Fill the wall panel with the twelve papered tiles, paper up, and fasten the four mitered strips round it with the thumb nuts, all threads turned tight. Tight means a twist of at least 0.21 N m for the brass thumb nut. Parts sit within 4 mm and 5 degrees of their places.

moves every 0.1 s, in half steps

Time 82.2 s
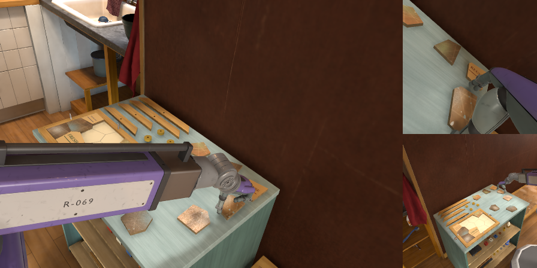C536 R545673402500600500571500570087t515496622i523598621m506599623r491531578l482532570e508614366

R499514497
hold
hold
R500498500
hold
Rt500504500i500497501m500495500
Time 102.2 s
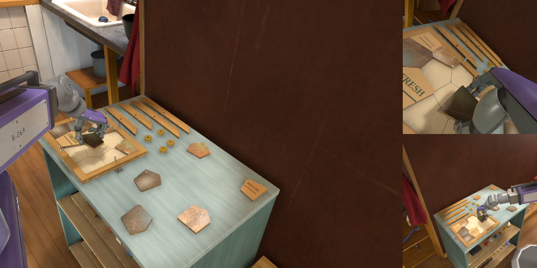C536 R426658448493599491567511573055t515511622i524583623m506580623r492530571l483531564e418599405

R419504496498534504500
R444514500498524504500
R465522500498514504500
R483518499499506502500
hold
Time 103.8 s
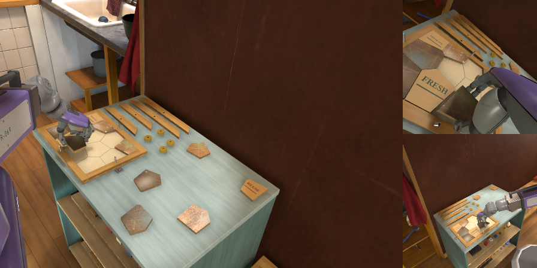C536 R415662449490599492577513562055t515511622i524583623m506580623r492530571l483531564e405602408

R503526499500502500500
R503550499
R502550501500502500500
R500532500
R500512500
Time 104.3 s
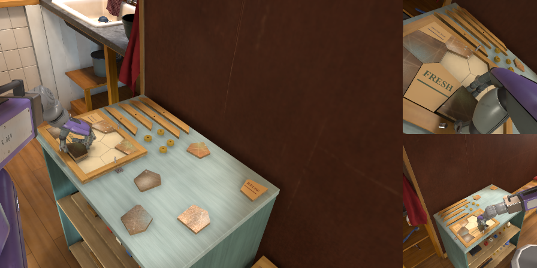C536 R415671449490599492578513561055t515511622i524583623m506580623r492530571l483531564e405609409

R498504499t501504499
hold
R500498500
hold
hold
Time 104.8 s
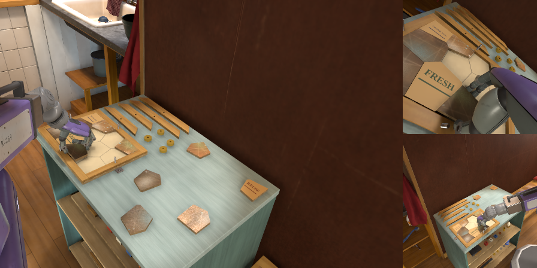C536 R415671449490599492578513561055t516512622i524583623m506580623r492530571l483531564e405610409

hold
Rt500502500i500498500m500498500r500500499
Rt499500500i500499500m500499500r500500501l501500500
Rt500499500i500501500m500501500r499500500l499500500
Rr500500499l499500500
Rt500499500i500502500m500502500r500500499l500501500
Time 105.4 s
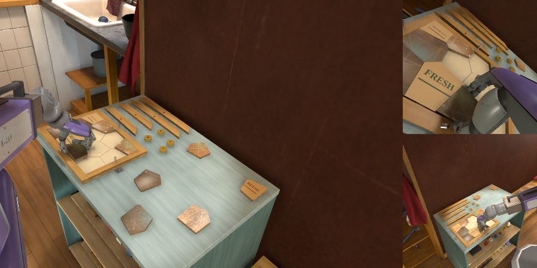C536 R415671449490599492578513561058t516510622i524584623m506581623r492530571l482531563e405610409

Rt500499500l501500500
Rt500496500i500504500m500504500
Rt500498500i500503500m500505500r500500503l500500503
Rr500501503l500500504
Rl500501506
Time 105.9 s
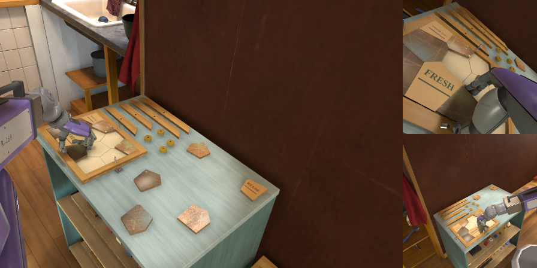C536 R415671449490599492578513561065t516507622i524588623m506586623r492530573l482531565e405610409

Ri500499500r499501503
hold
R499498497r500500502
R495498496r500500501
R493498495
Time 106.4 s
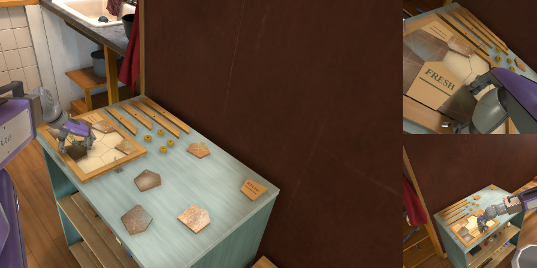C536 R414671449490599492578513561064t516508622i524587623m506587623r492531577l482532569e404610409

R494498493t499501500l501501501
R498496495
R503494499
R506494502l500500501
hold
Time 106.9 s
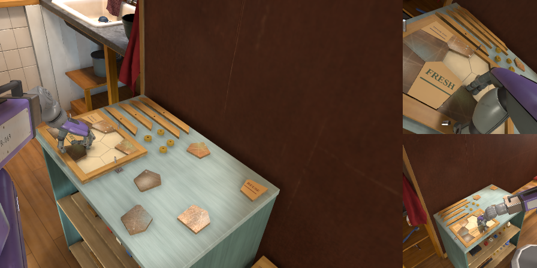C536 R414670449490599492578513561064t515508622i524587623m506587623r491531578l482532570e404609409

hold
Rr500500501
hold
R501494498t500499500i500501500m500501500
R501472498t500495500i500504500m500505500
R503448499500496500500t500492500i500508499m500508500r500500499
R515438500500474500500
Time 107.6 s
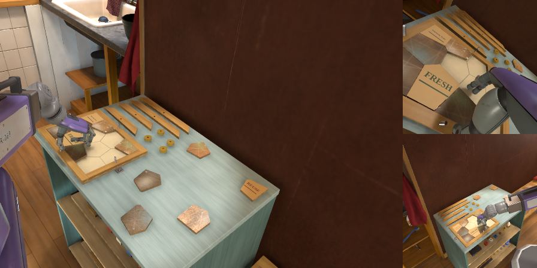C536 R414666449490599492577513562072t515504623i524591622m506591623r491531579l482532570e404605408

R532444507501448498500i500504499
R552464531503424499500
R567486551504410500500
R582498527504404500500
R593498486505404498500
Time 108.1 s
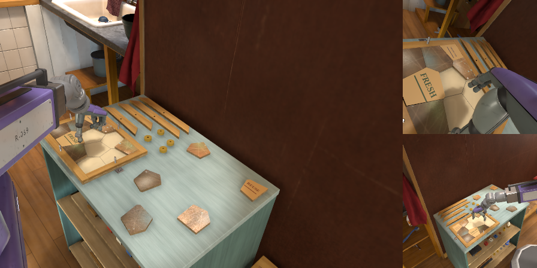C536 R427658455497599489526512596080t515500622i524595622m506595623r491531578l482532570e425599408

R597498446506406501500
R597498431506406501500
R598498420506404502500
R595500417504402502500
R591500409503400503500
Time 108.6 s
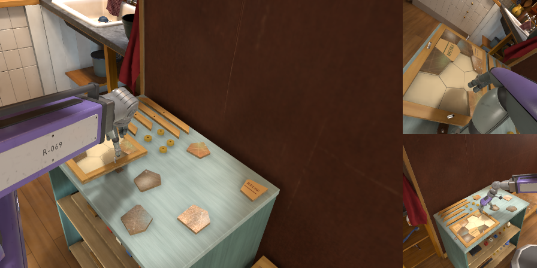C536 R451658439504600494449507586080t515500622i524595622m506595623r491531578l482532570e458600397

R583500403501400503500
R572500394501400503500
R561500385499400502500
R551500376497400503500
R540500371495400502500
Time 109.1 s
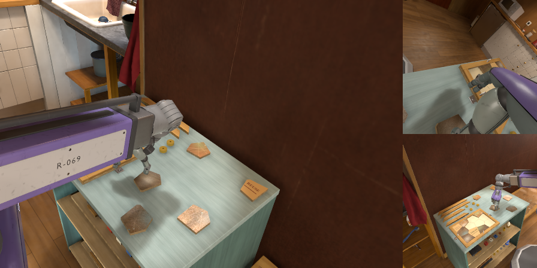C536 R468658413504600502402504518080t515500622i524595622m506595623r491531578l482532570e481601391

R529500371494404504500
R521502376494412504500
R521512396493422501500
R525524417494432499500
R526534446494450499500
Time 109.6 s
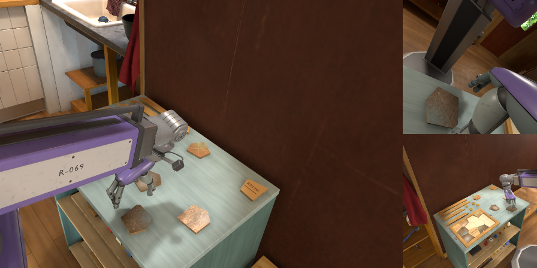C536 R474660387500600502414501449080t515500622i524595622m506595623r491531578l482532570e482603383

R518538469496468500500
R511528485496484500500
R505512493496494498500
R502502496
hold
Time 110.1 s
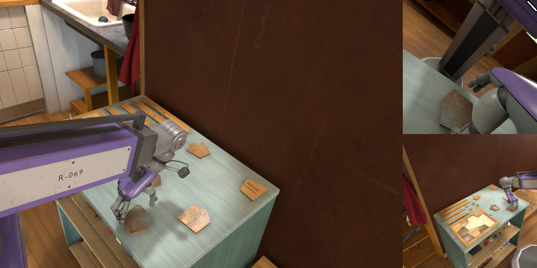C536 R477666383500600500422500437080t515500622i524595622m506595623r491531578l482532570e482608384

hold
R501524498
R501546498
R501548498500498500500
R501530498
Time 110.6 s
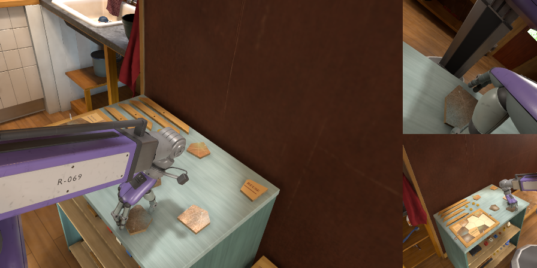C536 R477673383500600500422500437080t515500622i524595622m506595623r491531578l482532570e482614384

hold
R501502498
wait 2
Rt500503500i500489502m500497500
Rt500504500i500487502m500495500
Ri500489501
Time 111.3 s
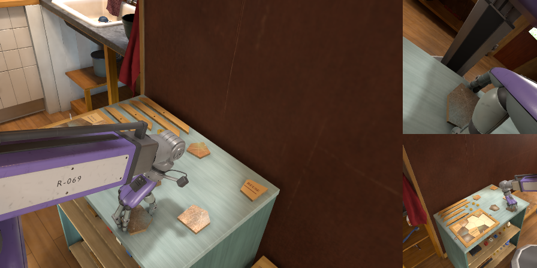C536 R477675383500600500423500437074t515501622i524588623m506592623r491531578l482532570e482615385

Rt500499500i499500500m500495500
Rm500495500
Ri500501500m500495500
Rm500495500
Rm500495500
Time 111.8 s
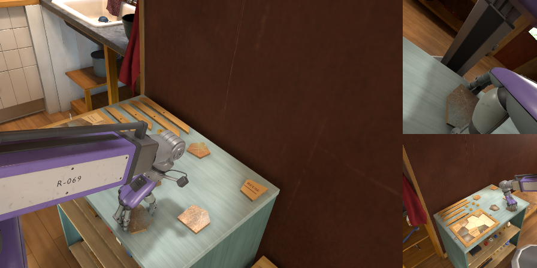C536 R477675383500600500423500437072t515500622i524587623m506586623r491531578l482532570e482615385

Rt500503500i500499500m500499500
Rt500507500i500498500m500499499r500499497l501500498
Rr500499496l501499497
Ri500497500m500496499r500499496l502499496
Rm500495500r500499496l501499497
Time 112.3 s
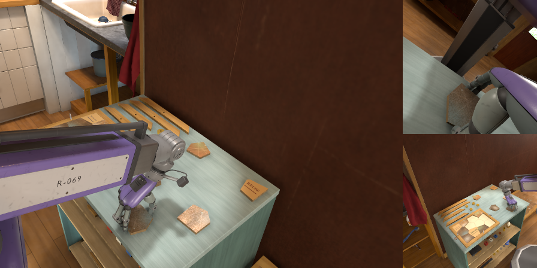C536 R477675383500600500423500437070t515502622i524588623m506586622r492531575l482531567e482615385

Ri499496501r500499496l501500497
Rr500499496
R501496498
R500476500500502500500
R498450504500506500500
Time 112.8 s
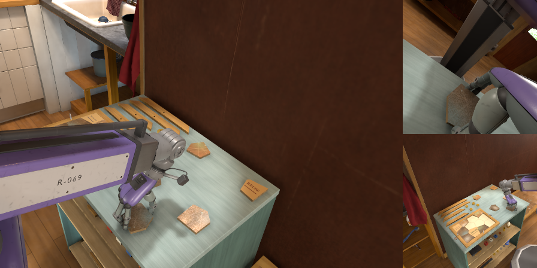C536 R477672383500600500422500437069t515502622i524587623m506586623r492530572l482531564e482614385

R489430521502524501500
R479426543501546503500
R472442566499566502500
R469464578498576504500
R467482586500584504500
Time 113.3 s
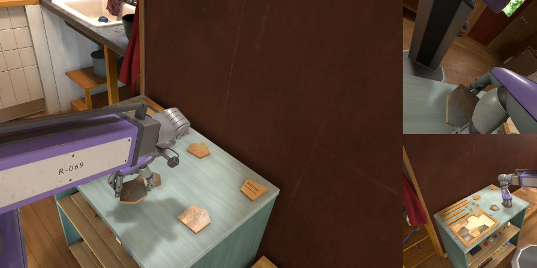C536 R471659397499600499402499479069t515502622i523587623m506586623r492530571l482531564e483602387

R468492591502584505500
R472498597503586503500
R475500603503586503500
R477498605505584504500
R477498605505584504500
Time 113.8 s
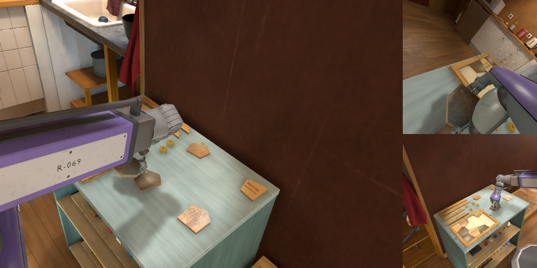C536 R464658422496600501412496548069t515502622i523587623m506586623r492530571l482531564e480602390

R471498603506584502500
R466498599506584502500
R462498594506586501500t498504500i501497500r500500498l501500500
R459498591506586501500
R456498588506586501500
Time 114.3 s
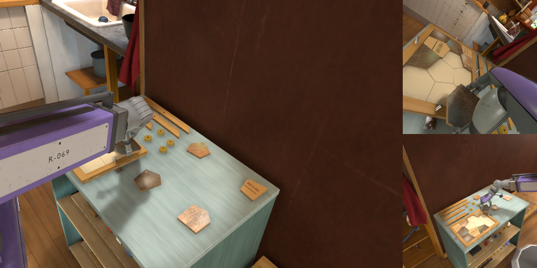C536 R456658446498600505465495594069t514502623i524587623m506586623r492530571l483531564e463603395

R453500584506584501500
R452498575507580499500t501505500
R453498569507576499500
R454496556507574499500
R454498541505574498500
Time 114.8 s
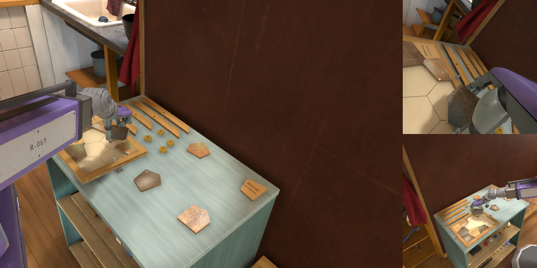C536 R445659462502600508530492595069t514502623i525587623m507586623r492530571l483531564e438604406

R460498533505568498500
R468500534506560496500
R479510534503546497500
R486520529501532498500
R493520517501518498500
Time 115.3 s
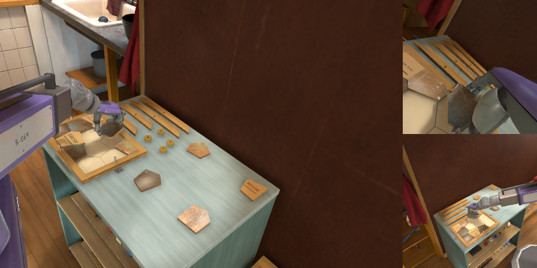C536 R439661470507599508566489575069t514502623i525587623m507586623r492530571l483531564e421607418

hold
hold
hold
R501524498
R503548499499502502500
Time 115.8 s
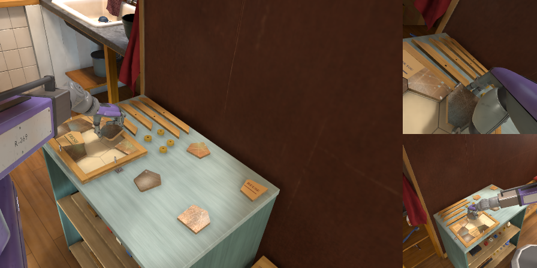C536 R439665470508599508567489574069t514502623i525587623m507586623r492530571l483531564e419609419

R503550499
R501532498
R501512498
Rt501505500i499497500
R501498498
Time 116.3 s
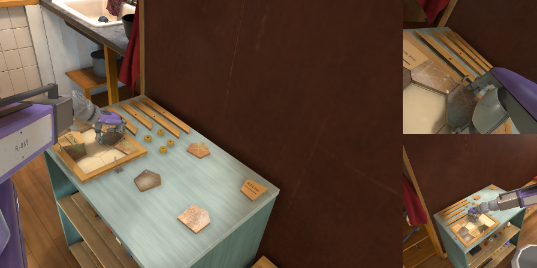C536 R439671470507599508567489573070t515502623i524587623m507586623r492530571l483531564e420615420

hold
hold
Rt500502500i500499500m500498500r500500499
Rt499500500i501500500m500501500r500500501l500500501
Rt500499500i500501500r499500500l499500500
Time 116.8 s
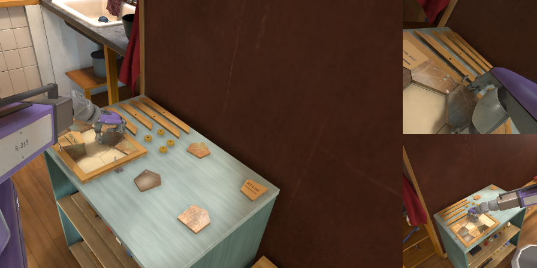C536 R439671470507599508567489573071t515501623i524588623m507587623r492530571l482531564e420615420

Rt500499500m500501500r500500499l501500500
R504498502t500499500i500501500m500501500r500500499l501500500
R507498505t500498500i500501500m500501500l501500500
R507498505t500495500i500505499m500506500r500500501l500500501
R506498502i500506499m500509500r500501503l500501502
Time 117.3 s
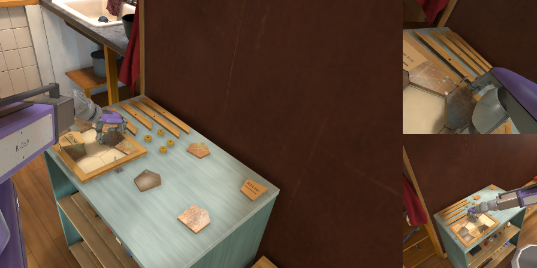C536 R439671471507599508567489573078t515497623i524591623m507590623r492530571l482531564e420615421

R501494498t500498499i500506499l500501506
R498492495t500501499r499501503
Rt500503500r499501503
Rr499501503l500501502
Rt500502500l500501502
hold
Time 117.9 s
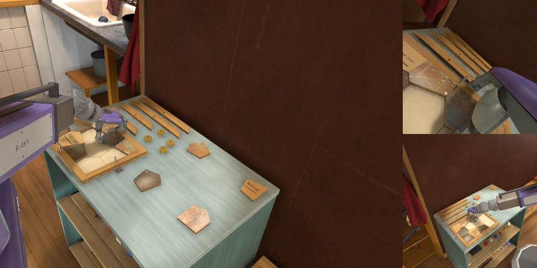C536 R439670471507599508567489573082t515499622i524596622m507596623r491532577l481532570e420615420

hold
R501472498t500497500i499502499m500502500
R505448498
R532438496500486500500
R565446495499472502500t500499500i500501500
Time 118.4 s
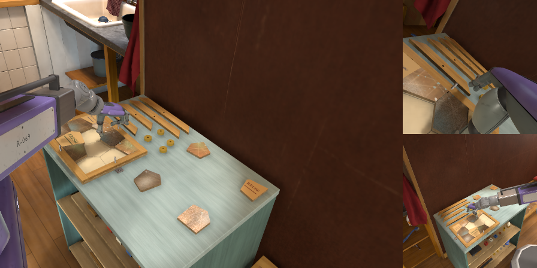C536 R443661471507599508563490577086t515497622i523597621m507598623r491532578l481532570e422608419

R600466495497456503500
R622484494497446503500
R633496494497442503500
R636498493497442501500
R636498493496440500500
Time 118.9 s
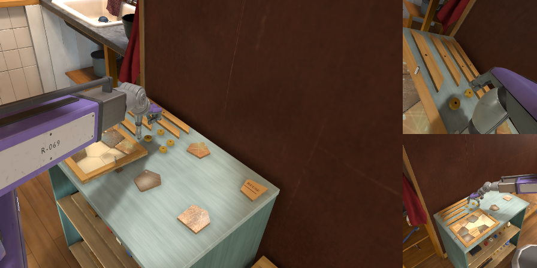C536 R473658470501600506523494597086t515496622i524598621m507598623r491532578l481532570e457604416

R634498492496440500500
R633498494496440500500
R631496495496440498500
R627498494496442498500
R618502494496446498500
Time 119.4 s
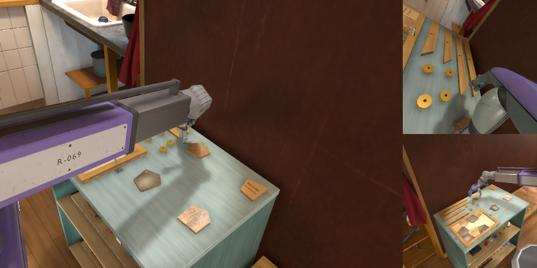C536 R505658468499600502474498596086t515496622i524598621m507598623r491532578l481532570e499604420

R600512495496454498500
R580526495496464498500
R550536495498476499500
R526536496498488499500
R508522497
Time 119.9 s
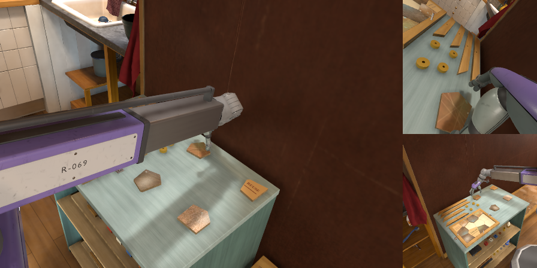C536 R520666468499600500452500588086t515496622i524598621m507598623r491532578l481532570e521609426

hold
R499498497501500498500
hold
hold
R500522500
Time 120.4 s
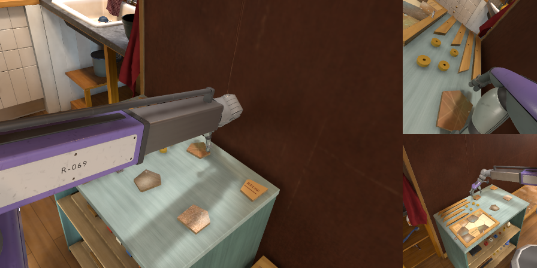C536 R520666468500600500452500588086t515496622i524598621m507598623r491532578l481532570e521610426

R500544500
R499546497
R499528497
R499512497
hold
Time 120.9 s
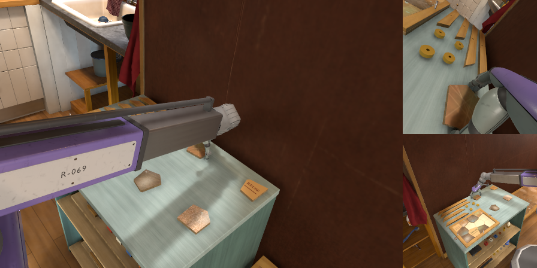C536 R520675468500600500452500588087t515496622i524598621m507598623r491532578l481532570e522618426

R499498497
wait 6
Rt500503500i500497501m500497500
Rt500504500i500495501m500496500
R499498497t500505500m500496500
Rt500505500i500496501m500495500
R499498497t500505500i500497501m500495500
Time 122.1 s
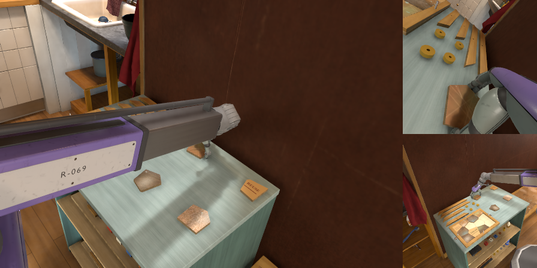C536 R520675468500600500452500588078t515500622i523593622m507593623r491532578l481532570e521618426

Rt500505500i500494501m500495500
Rt500499500i500501500m500495500
Rt500499500m500495500
Rm500495500
Rm500499500
Rt500505501i500498501m500498500r500499499l501500500
Rt500506501r500499496l501500497
Rl502499496
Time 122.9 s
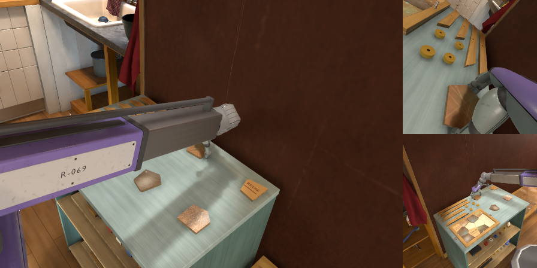C536 R520675468500600500452500588075t515500622i524592622m507589623r491531577l482532569e521618426

Ri500498500r500499496
Rm500497500r500499496l501500497
Rr500499496l501500498
Rt500507500i500497501m500496500r500499496
R499494497
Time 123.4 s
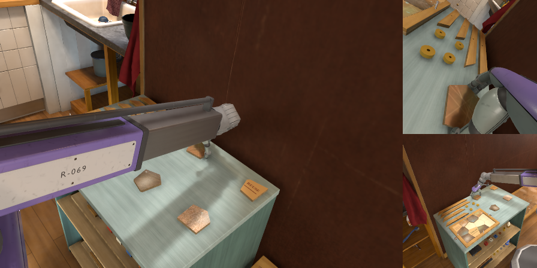C536 R520675468500600500452500588074t515501622i524592622m507588623r491530572l482531564e521618426

R499474497
R494448498500504500500
R472428499500522500500
R445424500500544500500
R421438501498564499500
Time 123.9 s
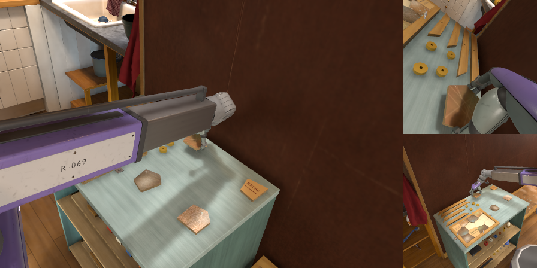C536 R515663468500600500465501594074t515501622i524592622m507588623r492530571l482531564e513607424

R408460502498576499500
R402482501498582499500
R399492502498584499500
R401496503497584501500
R401496503499584502500
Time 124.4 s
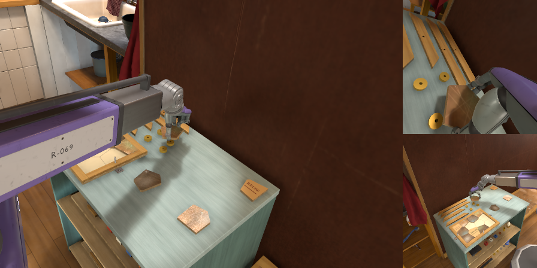C536 R492658469499600497531503595074t515501622i524592622m507588623r492530571l482531564e477602420

R402498501499584502500
R403498502497584501500
R403498504497586501500
R405498503499584502500
R403500502498584504500
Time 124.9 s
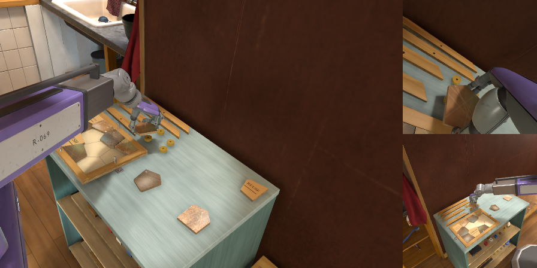C536 R467658470496600498586505551074t515501622i524592622m507588623r492530571l482531564e444601429

R403500502498584504500
R403500502497584503500
R402498501498584504500
R402498501498584506500
R402500499498584506500
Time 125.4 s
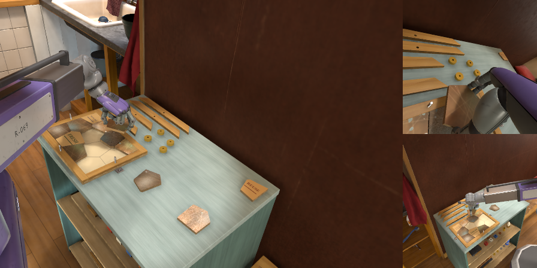C536 R443658470493600503598507483074t515501622i524592622m507588623r492530571l482531564e419601445

R406500501498580506500
R412500501498574506500
R424502500500566504500
R435504500500558504500
R452514499498542504500
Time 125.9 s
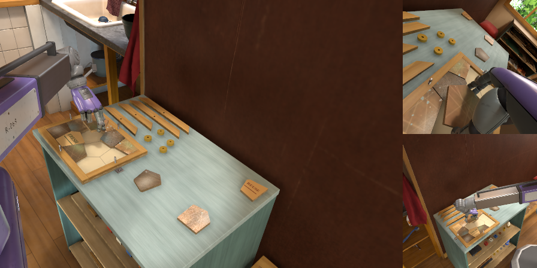C536 R423658471495600508571510430074t515501622i524592622m507588623r492530571l482531564e406601458

R470522500498528506500
R485518500498514504500
hold
R501500498
hold
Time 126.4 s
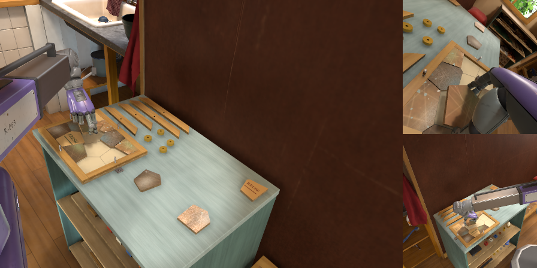C536 R418662471494600508561510422074t515501622i524592622m507588623r492530571l482531564e404604461

hold
hold
hold
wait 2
R503526499
R504550500500502500500
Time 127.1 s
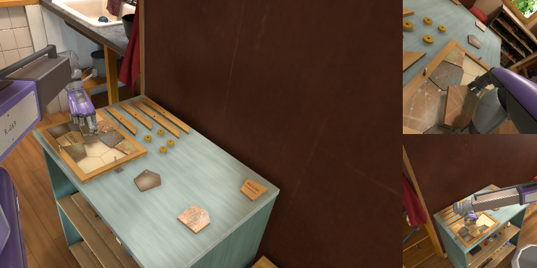C536 R419665471494600508561510422074t515501622i524592622m507588623r492530571l482531564e405605462

R504552500
R503532499
R501514498
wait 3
Rt500503500i500499500m500498500r500500499
Rt500499500i500499500m500499500r500500499l500500499
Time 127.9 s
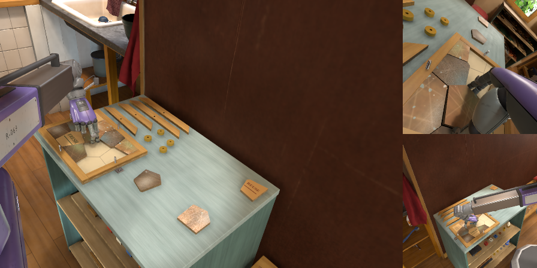C536 R419671471494600508561510421074t515501622i524592622m507588623r492530571l482531564e405612462

Ri500501500m500501500r499500500l499500500
Rt500499500m500501500r499500500l500500501
Rt500499500i500502500m500502500r500500501l501500501
Rm500502500r501500500l501500500
Rt500495500i500505499m500505500l501500500
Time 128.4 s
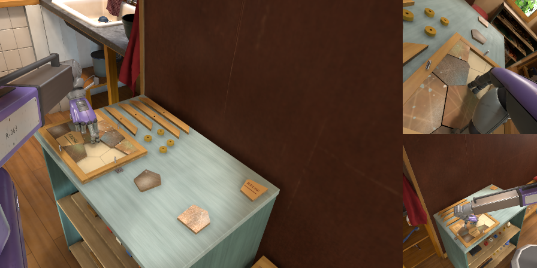C536 R419671471494600508561510421078t515499622i524594622m507591623r492530572l482531564e405612462

Rt500497500i500504499m500507500r500501503l500501502
Rt500499500l500501504
Rm500504500l500502504
Rr500501503l500501502
Rr500501503l500501502
hold
Rl500500503
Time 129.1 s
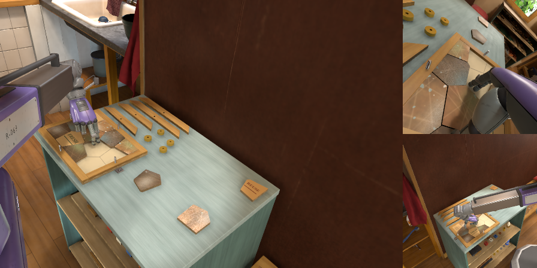C536 R419671471494600508561510421085t515497622i524597621m507598623r492532578l482532569e405612462

hold
hold
R501472498t500502500i500497501m500498500
R505448498t500504500i500496501m500496500
R525432491
R551438483498498499500t500507501i500497501r500499499l501500500
